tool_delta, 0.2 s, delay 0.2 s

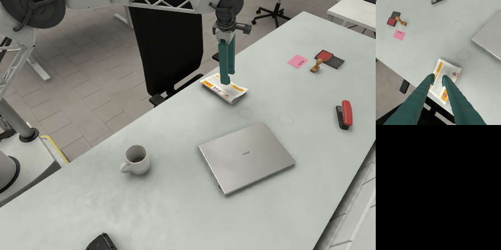R 217 681 834, 21 94 26, -41 33 -85, 34. Camera 1535, 3 79 61, 100 -4 0

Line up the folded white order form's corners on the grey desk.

R496512502500503532500
